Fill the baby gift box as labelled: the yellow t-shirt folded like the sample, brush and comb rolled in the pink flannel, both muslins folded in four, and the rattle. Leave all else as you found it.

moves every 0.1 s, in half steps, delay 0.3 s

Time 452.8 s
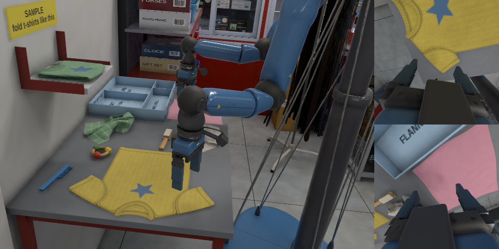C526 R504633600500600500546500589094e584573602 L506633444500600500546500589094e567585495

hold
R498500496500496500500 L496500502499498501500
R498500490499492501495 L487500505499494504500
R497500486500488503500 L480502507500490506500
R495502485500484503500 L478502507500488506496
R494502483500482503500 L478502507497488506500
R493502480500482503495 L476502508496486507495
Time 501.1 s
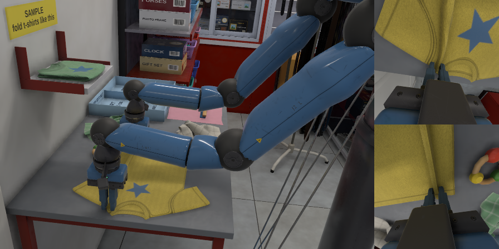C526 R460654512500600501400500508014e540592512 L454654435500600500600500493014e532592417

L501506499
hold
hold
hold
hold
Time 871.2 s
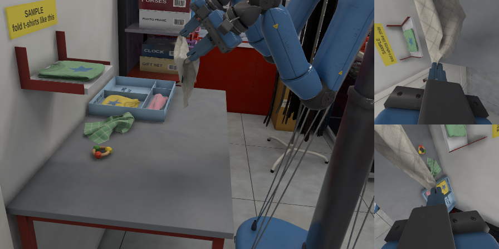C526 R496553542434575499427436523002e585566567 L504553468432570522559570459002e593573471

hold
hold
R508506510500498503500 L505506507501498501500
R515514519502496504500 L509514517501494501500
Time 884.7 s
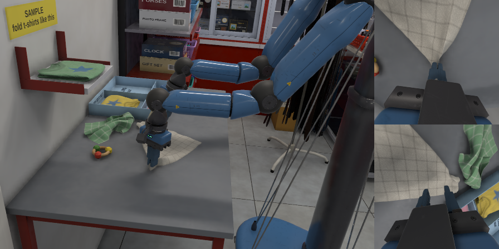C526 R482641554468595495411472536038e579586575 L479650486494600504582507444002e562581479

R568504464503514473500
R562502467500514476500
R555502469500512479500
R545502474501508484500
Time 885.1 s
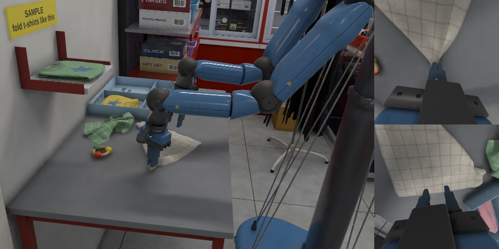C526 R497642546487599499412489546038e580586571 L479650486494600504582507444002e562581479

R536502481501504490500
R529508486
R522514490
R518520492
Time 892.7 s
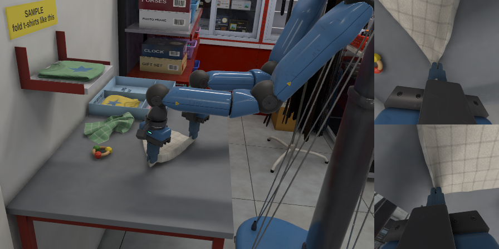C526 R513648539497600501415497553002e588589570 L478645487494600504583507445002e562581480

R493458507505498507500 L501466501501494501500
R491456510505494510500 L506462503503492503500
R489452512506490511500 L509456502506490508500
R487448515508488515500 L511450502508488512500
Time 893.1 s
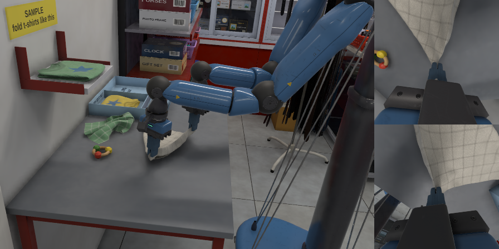C526 R512639540494600504416493553002e588589570 L479639487493600504584508447002e563582480

R484444515509484517500 L518446501509484514500
R484444515511482518500 L520444502511482518500
R481442515509480519500 L523442502512482519500
R481442518508478521500 L524440500511480521500
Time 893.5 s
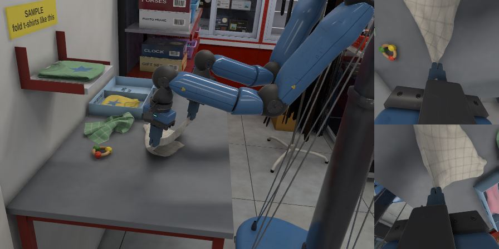C526 R509630542485599507413483547002e589590570 L480630487487599507587515453002e567584479

R481444518508478521500 L526442502511480521500
R482448516507478520500 L527444503509480519500
R485450516505480518500 L526448502508480518500
R487452515504480517500 L526452502508482518500
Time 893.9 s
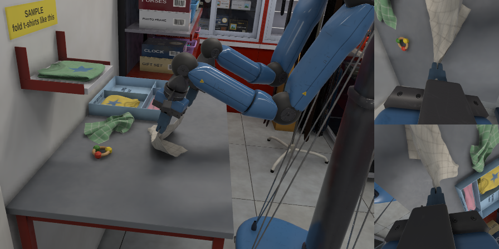C526 R505615546467594510411466530002e592591571 L486615488469594512589534470002e580590478

R488454513504480517500 L527454503506482517500
R488456513501480517500 L530456506504482517500
R489456512499478518500 L536458511504480517500
R491456513499476518500 L540458515502478518500
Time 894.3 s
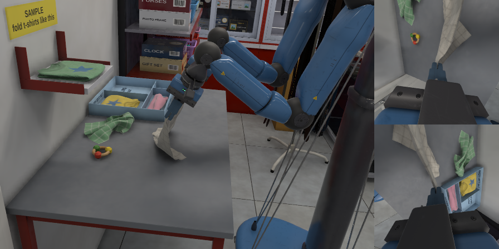C526 R502605550455589508413454516002e593591573 L491605488455589513587546484002e587593478

R492458515499476518500 L542456516502478518500
R491458513498476517500 L543458518502480518500
R489460512498476517500 L543462518501480517500
R492462512498478517500 L542464516501480517500
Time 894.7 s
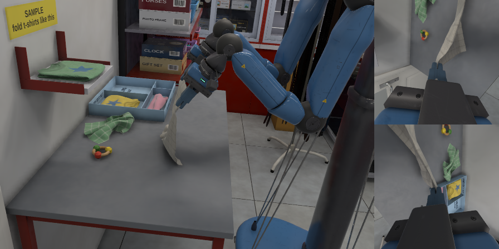C526 R499595552443582499418443501002e595592575 L499596490442581507582558499002e597595478

R493466510498480517500 L538466515502482515500
R495472509498482514500 L535472515502484513500
R496476507498486511500 L528478514501488511500
R496480504500488508500 L520482510500490508500
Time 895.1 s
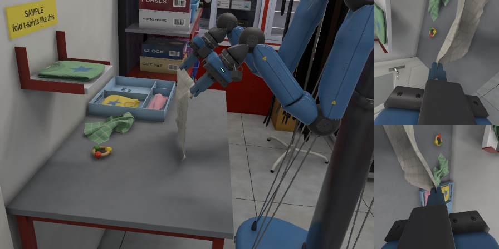C526 R497586555433573487428432488002e597593578 L509587494431573498572568512002e607596478

R497490503 L510490504
R499498501499498501500
hold
L500500500
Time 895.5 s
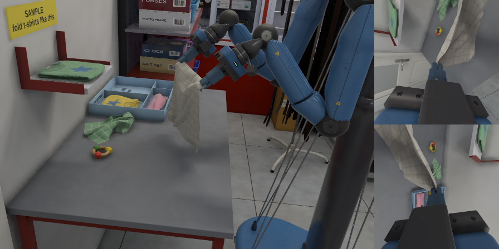C526 R497581557429567478436426480002e598593580 L515581497426566491564574520002e612596476

hold
hold
hold
hold
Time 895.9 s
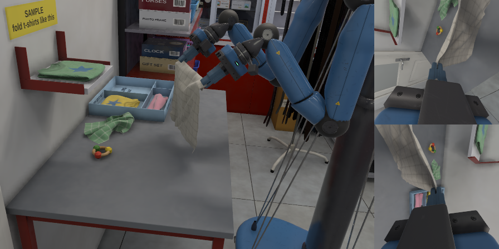C526 R496581557429567477437425480002e598593580 L515581497426566491564574520002e612596476

hold
hold
hold
hold
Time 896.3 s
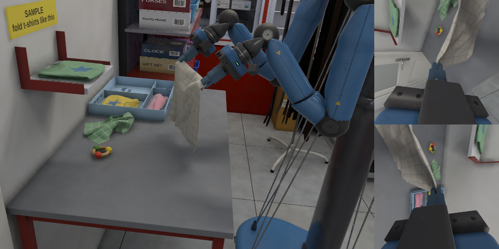C526 R496581557429567477436425480002e598593580 L515581497426566491564574520002e612596476

hold
hold
hold
hold
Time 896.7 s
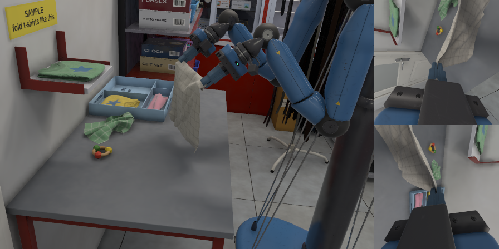C526 R496581557429567477436425480002e598593580 L515581497426566491564574520002e612596476

R502504504500498500500 L509504508501496501500
R503510508500494500500 L516510515501492501500
R502514513500490500500 L524514522500492500500
R502516515503488500500 L527516524500490500500
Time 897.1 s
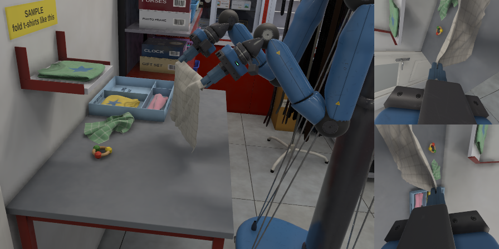C526 R496581557429567477436425480002e598593580 L515581497426566491564574520002e612596476

R502518515503490500500 L525518526501490499500
R502520513500490500500 L524522522501490499500
R502522510500490497500 L519524515500492497500
R502522504500492497500 L512522511500494497500
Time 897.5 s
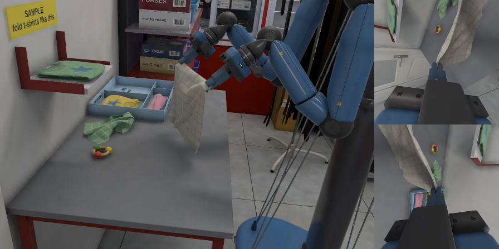C526 R497584560431567473438426475002e600594582 L520584501426566486562575525002e615596474

R494524500501496496500 L499522501501494496500
R484526494 L487526494501496493500
R472528486503500494500 L472528486501498493500
R465530482504500493500 L462530482501498493500
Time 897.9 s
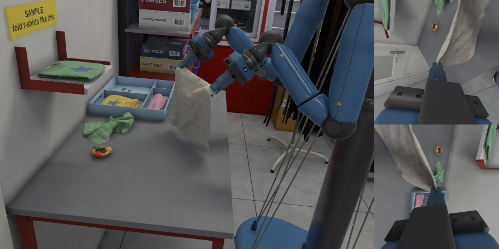C526 R497589562434568468439427471002e602594583 L524589505428567482561574529002e615596473

R461530481504500493500 L460530482502498491500
R461530481504502493500 L462530482502498491500
R462532482504502493500 L464532480501498493500
R464534483504500493500 L465534482501498493500
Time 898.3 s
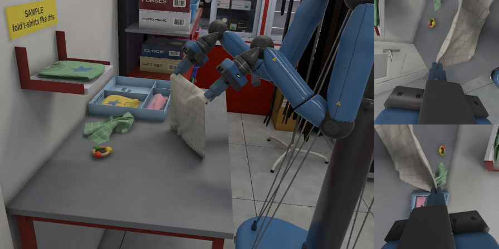C526 R492595559437572469436430469002e597593582 L519595502432571480564570531002e614596475

R465536482504500493500 L464538483501500493500
R462540482505500494500 L462540482501500493500
R461542481504500496500 L461542481504498493500
R461544481503500494500 L459544479502498491500
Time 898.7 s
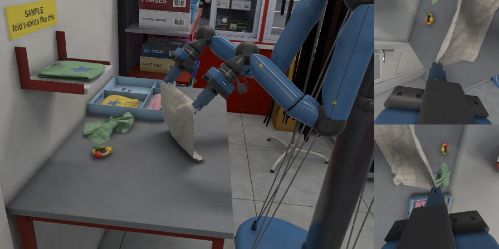C526 R483603555441576472431435468002e590591580 L510603498437575480568565533002e610596477

R461544481504500493500 L459542479501498493500
R462542482504500493500 L462542482503498494500
R465538482503500494500 L464540483503500494500
R467536483503500494500 L467536483501500493500
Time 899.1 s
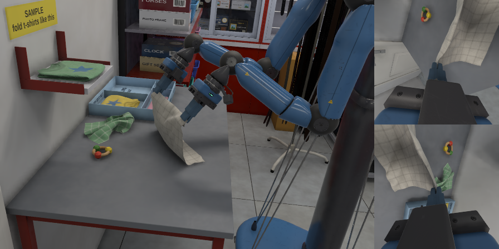C526 R473614550446580474428440465002e580586577 L500614493443580481572560534002e603595479

R470532486 L471532484
R474528487501500496500 L474528487501498496500
R480524490501500496500 L480524490501498496500
R485518492503500497500 L485518492501500496500
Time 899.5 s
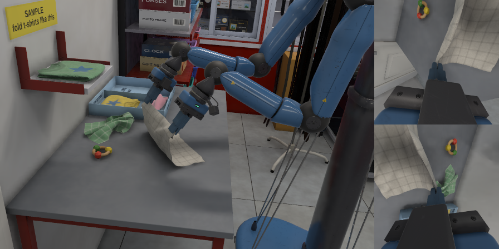C526 R466622547450583476425444464002e573583575 L493622490447583482575556535002e598595480

R493508496 L493508496
L499500499
hold
hold
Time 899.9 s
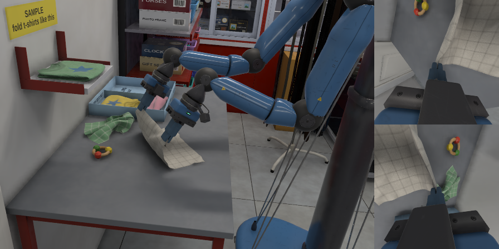C526 R460628544452585477424447463002e567578573 L487628487450585482577553536002e593594481

R501500501
hold
hold
R500502500
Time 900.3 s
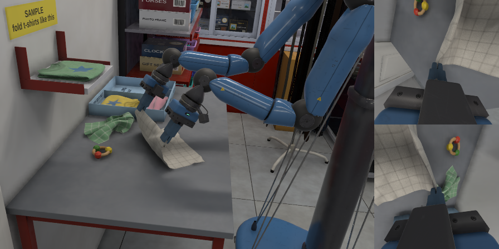C526 R460627544452585477424447463002e567578573 L488627487450585482577553536002e593594481

hold
hold
R500498500
hold
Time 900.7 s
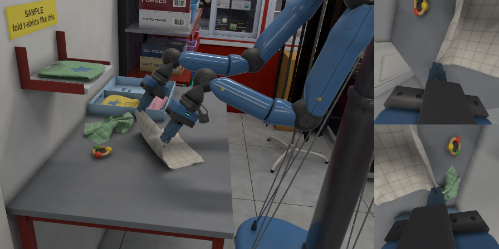C526 R460628544452585477424447463002e567578573 L487627487450585482577553536002e593594481

R504502504500500497500 L504502504501500499500
R515506511503500494500 L515506511503500494500
R522510517507500490500 L522510517504500490500
R528512520506500487500 L528512520506500487500
R529512518505500486500 L531514520508500485500
R529514518508500485500 L531514517506500484500
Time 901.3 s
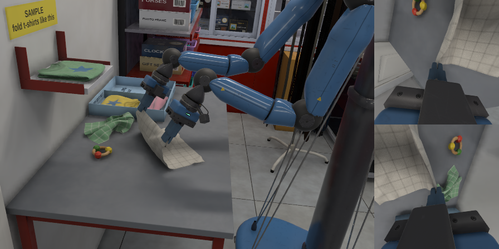C526 R462629546455587478422450463002e567579574 L489629489452586483578550537002e594594481

R529516516509500484500 L529516516508500483500
R530516514508500483500 L529516513508498483500
R530516514508500483500 L529518513506498481500
R530518514508500483500 L530518514506500481500
